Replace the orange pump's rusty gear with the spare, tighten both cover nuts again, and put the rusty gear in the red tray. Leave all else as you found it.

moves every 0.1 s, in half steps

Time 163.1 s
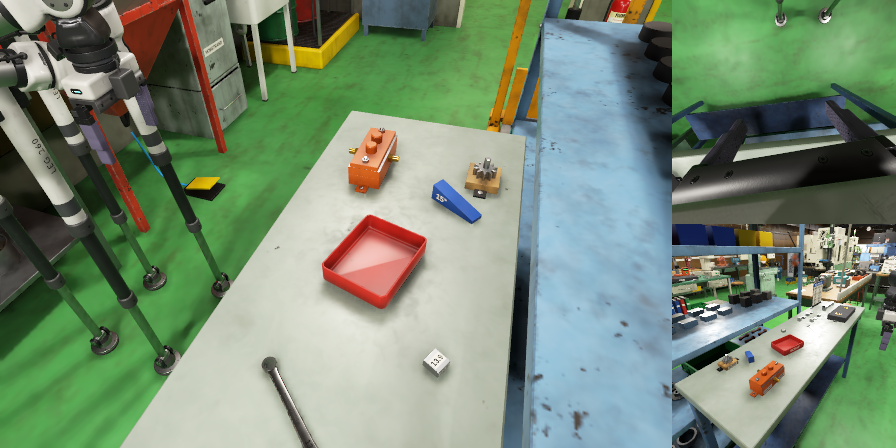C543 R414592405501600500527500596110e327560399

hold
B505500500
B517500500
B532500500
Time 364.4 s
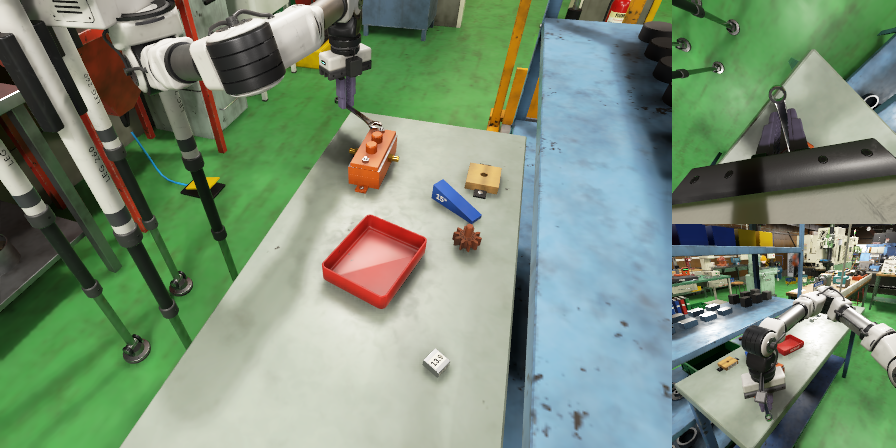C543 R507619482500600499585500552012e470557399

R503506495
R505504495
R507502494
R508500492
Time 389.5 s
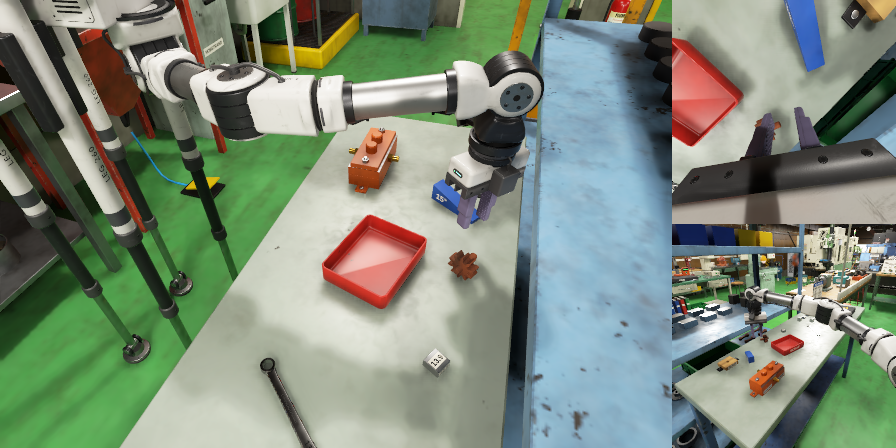C543 R556618377500600500592500540032e468571393

R489500472498566500500
R488500466500582498500
R487500464500592498500
R487500464500592500500
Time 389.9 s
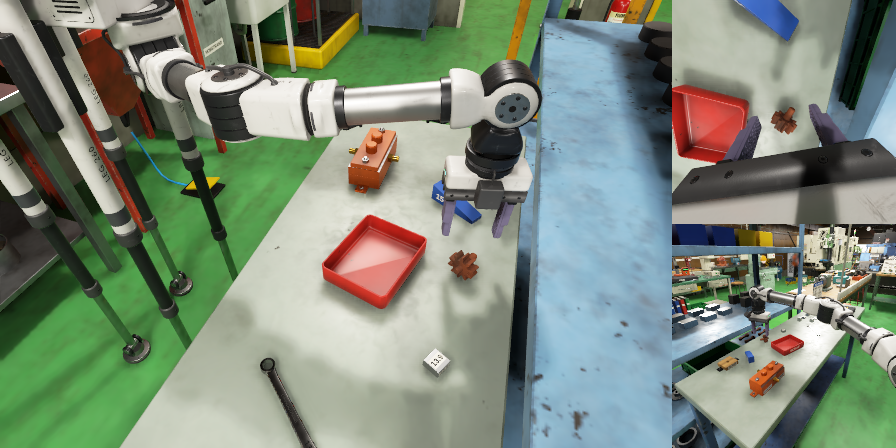C543 R553618370500600500598500480068e466570392

R487500464500592500500
R488500466500590500500
R489500472500572500500
R493500481498552500500
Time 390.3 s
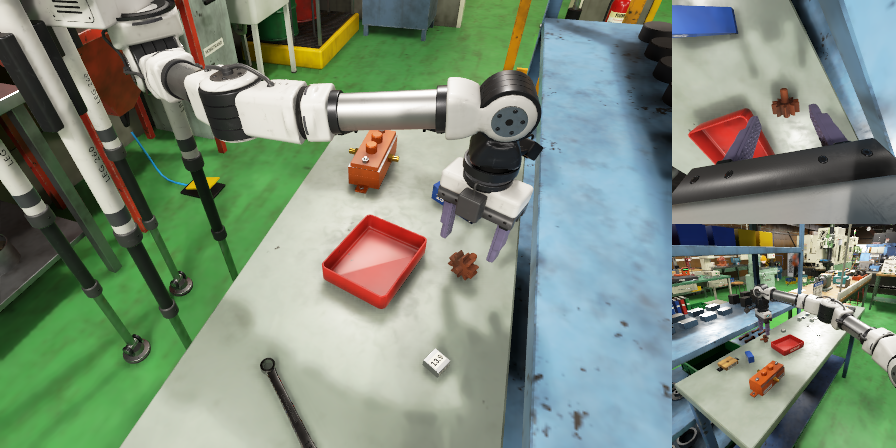C543 R551618364500600500574500433068e466570392

R498500490498528500500
R499500496
hold
R500500500
R500502500
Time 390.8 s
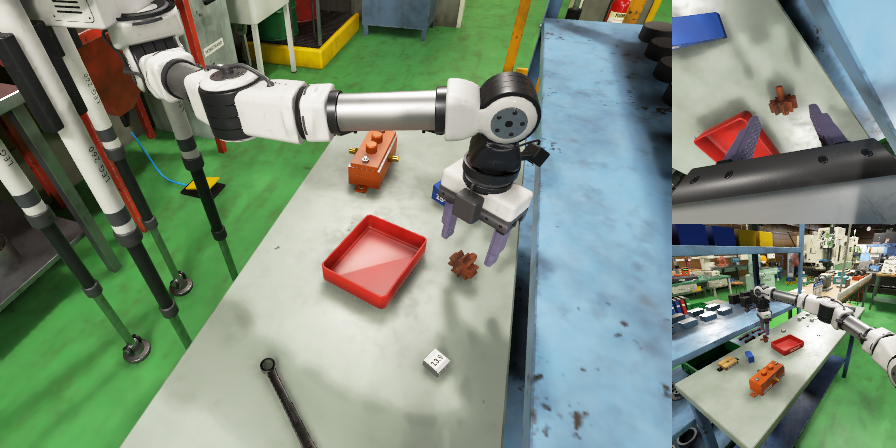C543 R551618362500600500565500424068e466570392

R500518500
R498536500500498500500
R500550500
R500554500500498500500
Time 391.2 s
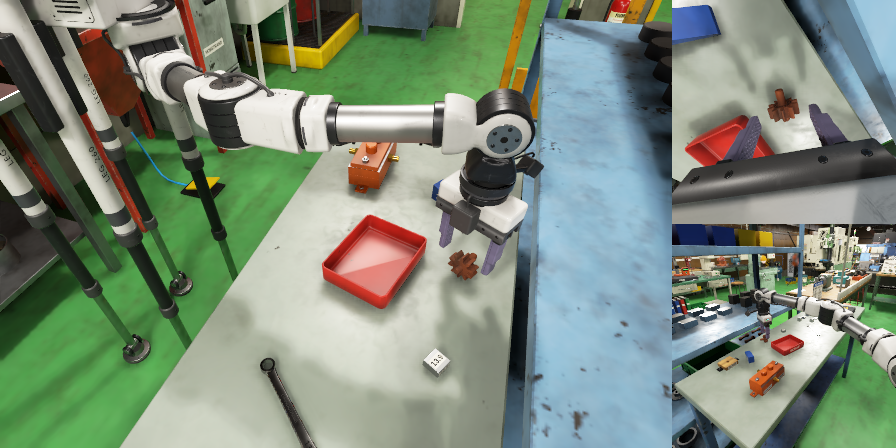C543 R551624362500600500566500425068e465573391

R500546500
R500530500
R500514500
hold
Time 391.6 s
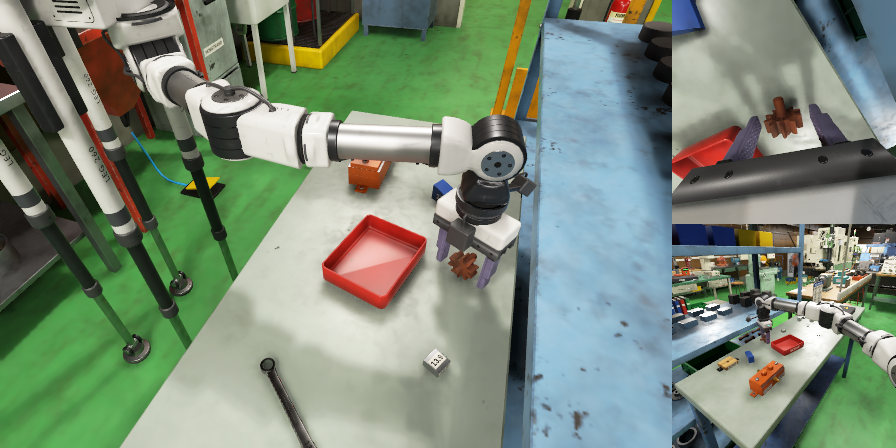C543 R551632362500600500566500425068e464577390

R500500500
R500500500500500500460
R500500500500500500460
R500500500500500500460
R500500502500500500460
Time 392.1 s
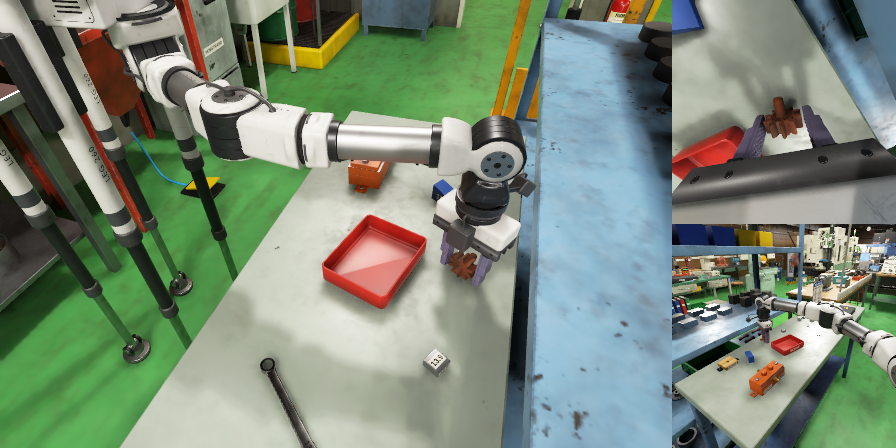C543 R551632362500600500566500425045e464577390

R500500500500500500460
R500500500502498500490
R500500500500500500490
R500500500500500500490
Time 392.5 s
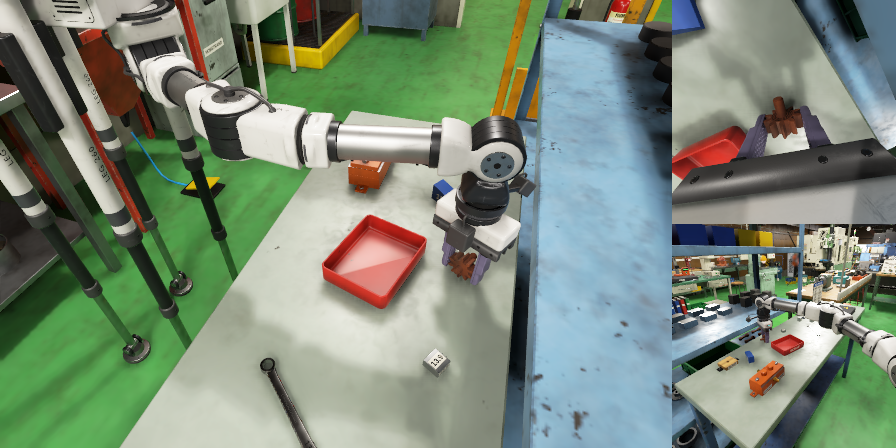C543 R551632362500600500566500425045e464577390

hold
hold
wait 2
R500482500
R500462500
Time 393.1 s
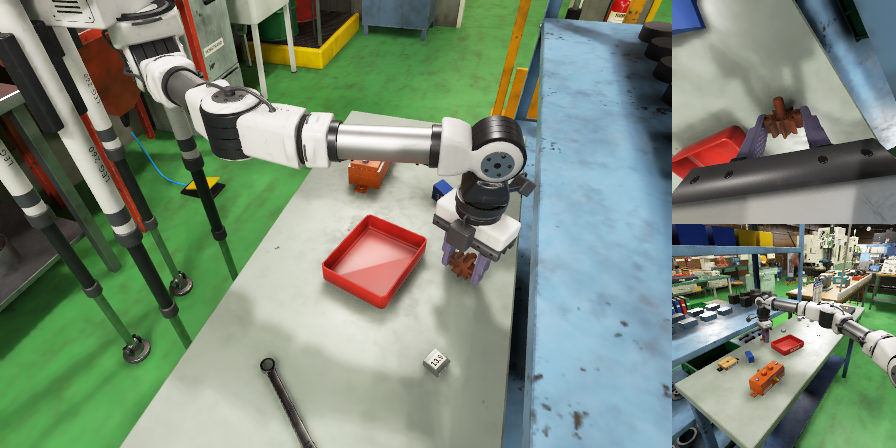C543 R551631362500600500567500425045e464576390

R500436500
R494420501500504500500
R479426505500516500500
R459446510500530500500
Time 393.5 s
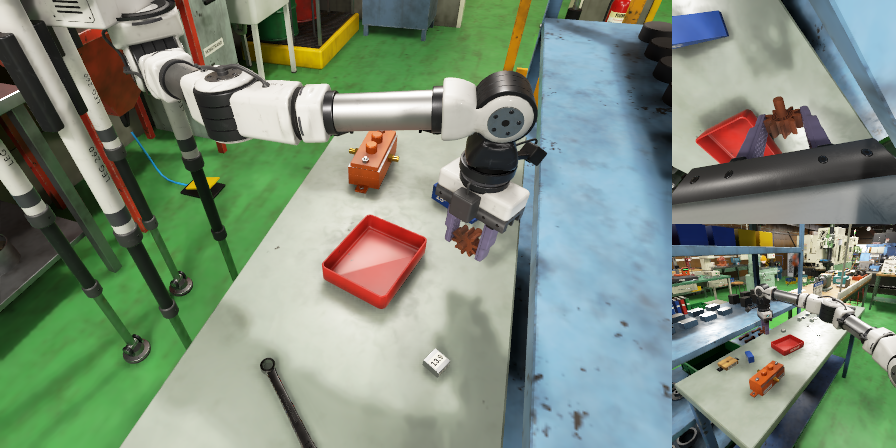C543 R549616363500600500563500422045e463569390

R431472514500548500500e416494450
R408490520500564500500e392502441
R392500523500574500500e380500446
R391500526500576502500
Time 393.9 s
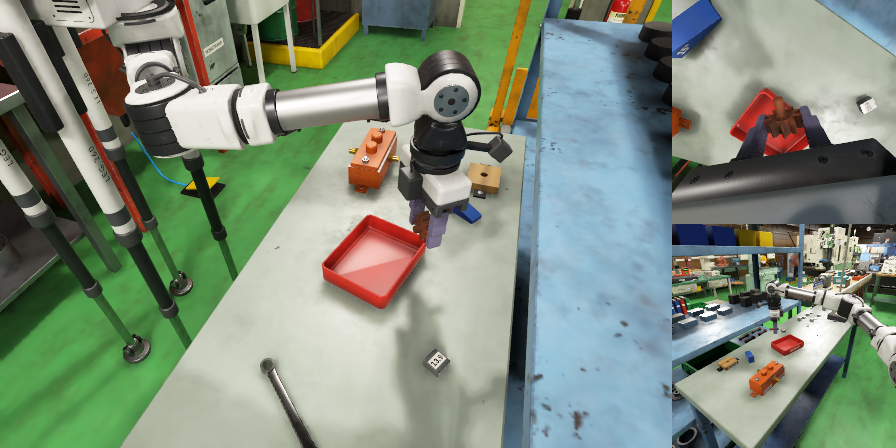C543 R531613367501600499524499403045e442568379

R405500525502568501500
R426504518502554500500
R453516511502534500500
R477522506500516502500
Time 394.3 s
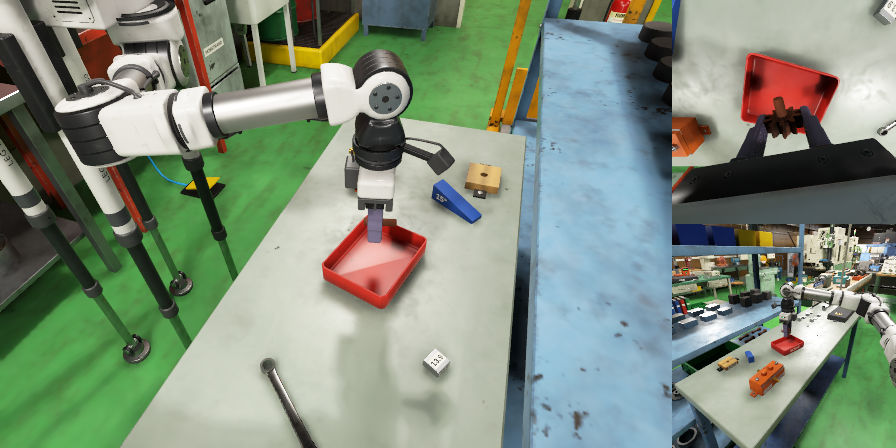C543 R515614370501600500485500401045e425567374

R492516502500506502500
hold
hold
hold
